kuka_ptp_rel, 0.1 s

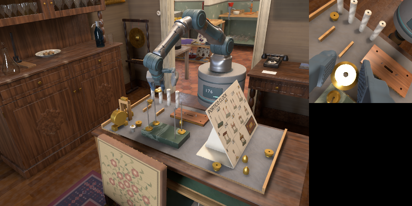R joints 8 52 68 -16 93 -28, 581 -141 250, -55 -20 -81, -40 92 4, 40. Torso joints 299. Base. Camera 1615 580 796, -71 -54 -45, -58 81 -6

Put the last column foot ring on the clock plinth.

PTP_REL {A1 -2.99, A2 -1.50, A3 2.15, A4 -3.28, A5 -2.33, A6 -4.41}
GRIP(29.8)
